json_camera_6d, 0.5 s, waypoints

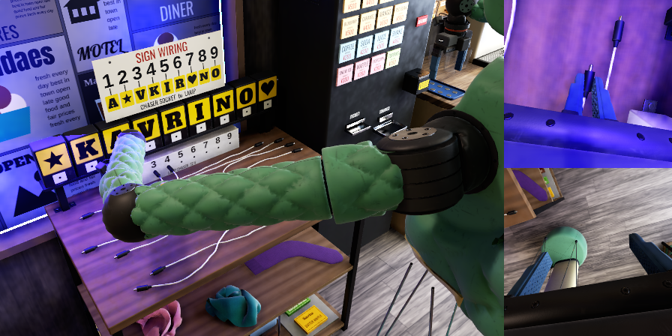R 606 -304 1400, 2 82 57, 85 -32 42, 110. L -432 111 1417, -33 89 32, -57 -46 68, 13. Base. Camera 928, -2 -82 -57
{"right": {"position": [0.606, -0.304, 1.400], "rotation": [-0.525, -0.474, 0.707, 0.851, -0.316, 0.420], "gripper": 0.110}, "left": {"position": [-0.432, 0.111, 1.417], "rotation": [-0.757, -0.041, -0.652, -0.565, -0.460, 0.685], "gripper": 0.013}, "base": [0.000, 0.000, 0.000]}

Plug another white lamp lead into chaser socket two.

{"right": {"position": [0.607, -0.304, 1.399], "rotation": [-0.525, -0.474, 0.707, 0.851, -0.316, 0.420], "gripper": 0.110}, "left": {"position": [-0.395, 0.077, 1.396], "rotation": [-0.909, -0.258, -0.328, -0.136, -0.559, 0.818], "gripper": 0.000}, "base": [0.000, 0.000, 0.000]}
